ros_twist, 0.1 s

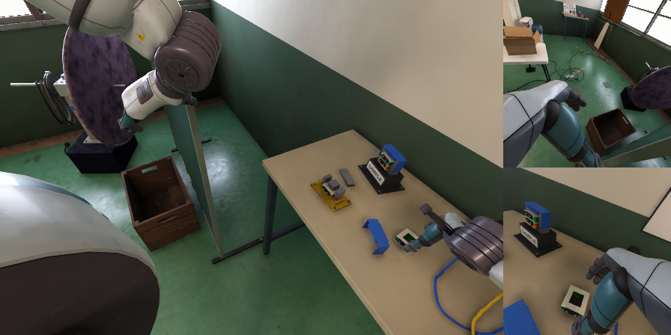R 659 -180 59, 10 22 -97, 91 -42 0, 87, tips 21 4 153, 30 111 155, 6 111 155. L 403 496 375, 53 39 -75, 76 -61 23, 119, tips 21 13 152, 30 -130 154, 6 -130 154. Base. Camera 116 45 684, 58 39 -72, 56 -83 0

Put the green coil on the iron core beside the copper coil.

right_twist: {linear: {x: 0.010, y: 0.013, z: -0.034}, angular: {x: 0.00, y: 0.00, z: 0.00}}
right_gripper: {position: 0.087}
right_thumb: {thumb_x: 0.000, thumb_y: 0.014, thumb_z: 0.000}
right_index: {index_x: 0.000, index_y: 0.000, index_z: 0.000}
right_middle: {middle_x: 0.000, middle_y: -0.014, middle_z: 0.000}
left_twist: {linear: {x: 0.000, y: 0.000, z: 0.000}, angular: {x: 0.00, y: 0.00, z: 0.00}}
left_gripper: {position: 0.119}
left_thumb: {thumb_x: 0.000, thumb_y: 0.000, thumb_z: 0.000}
left_index: {index_x: 0.000, index_y: 0.000, index_z: 0.000}
left_middle: {middle_x: 0.000, middle_y: 0.000, middle_z: 0.000}
cmd_vel: {linear: {x: 0.000, y: 0.000}, angular: {z: 0.00}}
